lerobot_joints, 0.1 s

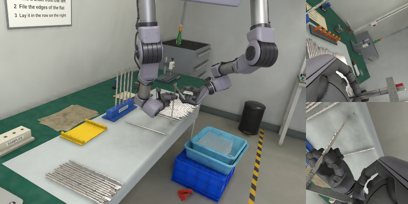R joints -35 -1 104 63 -75 79, 154 -45 228, 15 98 13, -7 14 -99, 0, tips 15 34 109, 21 52 110, 5 45 62, -12 43 55, -28 40 51. L joints -14 -8 49 127 -57 -52, 249 -64 182, 23 -97 11, -95 -20 25, 0, tips 15 -37 109, 21 -53 109, 5 -45 63, -12 -43 56, -28 -40 51. Torso joints 739. Base. Camera -938 417 646, 89 -27 -38, -24 -96 11
{"right_j1.pos": -35.5, "right_j2.pos": -0.5, "right_j3.pos": 103.5, "right_j4.pos": 63.2, "right_j5.pos": -75.4, "right_j6.pos": 78.6, "right_grip.pos": 0, "right_thumb_x.pos": 15.3, "right_thumb_y.pos": 33.8, "right_thumb_z.pos": 109.3, "right_index_x.pos": 21.3, "right_index_y.pos": 52.2, "right_index_z.pos": 109.9, "right_middle_x.pos": 5.0, "right_middle_y.pos": 44.6, "right_middle_z.pos": 62.4, "right_ring_x.pos": -11.8, "right_ring_y.pos": 43.0, "right_ring_z.pos": 55.4, "right_little_x.pos": -27.7, "right_little_y.pos": 39.9, "right_little_z.pos": 51.2, "left_j1.pos": -13.9, "left_j2.pos": -8.0, "left_j3.pos": 49.5, "left_j4.pos": 127.3, "left_j5.pos": -56.7, "left_j6.pos": -52.4, "left_grip.pos": 0, "left_thumb_x.pos": 15.1, "left_thumb_y.pos": -36.7, "left_thumb_z.pos": 108.7, "left_index_x.pos": 21.4, "left_index_y.pos": -52.9, "left_index_z.pos": 108.9, "left_middle_x.pos": 5.0, "left_middle_y.pos": -44.7, "left_middle_z.pos": 62.7, "left_ring_x.pos": -11.8, "left_ring_y.pos": -42.8, "left_ring_z.pos": 55.6, "left_little_x.pos": -27.7, "left_little_y.pos": -40.1, "left_little_z.pos": 50.6, "t1.pos": 739.0, "forward.pos": 0.0, "left.pos": 0.0, "turn_left.pos": 0.0}

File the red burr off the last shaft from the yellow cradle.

{"right_j1.pos": -31.9, "right_j2.pos": -0.9, "right_j3.pos": 103.3, "right_j4.pos": 62.3, "right_j5.pos": -76.5, "right_j6.pos": 81.4, "right_grip.pos": 0, "right_thumb_x.pos": 20.5, "right_thumb_y.pos": 52.2, "right_thumb_z.pos": 98.9, "right_index_x.pos": 20.3, "right_index_y.pos": 36.7, "right_index_z.pos": 98.5, "right_middle_x.pos": 5.0, "right_middle_y.pos": 44.6, "right_middle_z.pos": 62.4, "right_ring_x.pos": -11.8, "right_ring_y.pos": 43.0, "right_ring_z.pos": 55.4, "right_little_x.pos": -27.7, "right_little_y.pos": 39.9, "right_little_z.pos": 51.2, "left_j1.pos": -13.6, "left_j2.pos": -7.7, "left_j3.pos": 48.4, "left_j4.pos": 127.6, "left_j5.pos": -57.0, "left_j6.pos": -52.9, "left_grip.pos": 0, "left_thumb_x.pos": 18.4, "left_thumb_y.pos": -51.8, "left_thumb_z.pos": 101.5, "left_index_x.pos": 20.4, "left_index_y.pos": -38.4, "left_index_z.pos": 97.1, "left_middle_x.pos": 5.0, "left_middle_y.pos": -44.7, "left_middle_z.pos": 62.7, "left_ring_x.pos": -11.6, "left_ring_y.pos": -42.0, "left_ring_z.pos": 56.2, "left_little_x.pos": -27.4, "left_little_y.pos": -39.6, "left_little_z.pos": 51.0, "t1.pos": 738.5, "forward.pos": -0.2, "left.pos": 0.1, "turn_left.pos": 0.0}
